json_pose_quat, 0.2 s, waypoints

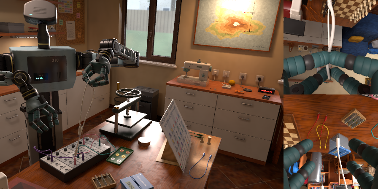R 463 -89 1067, 44 32 -84, -59 81 -1, 47, tips 18 -32 131, 19 32 131, -19 32 131, -19 -32 131. L 575 57 1261, 53 -61 -60, 73 68 -5, 0, tips 19 4 110, 19 -7 110, -19 -6 129, -19 7 129. Base. Camera 1401 -274 1509, -78 54 -30, 55 83 6
{"right": {"position": [0.463, -0.089, 1.067], "rotation": [0.271, -0.300, 0.911, 0.085], "gripper": 0.047, "thumb": [0.018, -0.032, 0.131], "index": [0.019, 0.032, 0.131], "middle": [-0.019, 0.032, 0.131], "ring": [-0.019, -0.032, 0.131]}, "left": {"position": [0.575, 0.057, 1.261], "rotation": [0.403, 0.344, 0.824, -0.199], "gripper": 0.000, "thumb": [0.019, 0.004, 0.110], "index": [0.019, -0.007, 0.110], "middle": [-0.019, -0.006, 0.129], "ring": [-0.019, 0.007, 0.129]}, "base": [0.000, 0.000, 0.000]}

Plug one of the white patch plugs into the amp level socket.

{"right": {"position": [0.475, -0.058, 1.017], "rotation": [0.318, -0.260, 0.907, 0.091]}, "left": {"position": [0.556, 0.003, 1.280], "rotation": [0.428, 0.409, 0.770, -0.237], "thumb": [0.019, -0.011, 0.097], "index": [0.019, 0.015, 0.087], "middle": [-0.019, -0.003, 0.128], "ring": [-0.019, 0.003, 0.128]}}
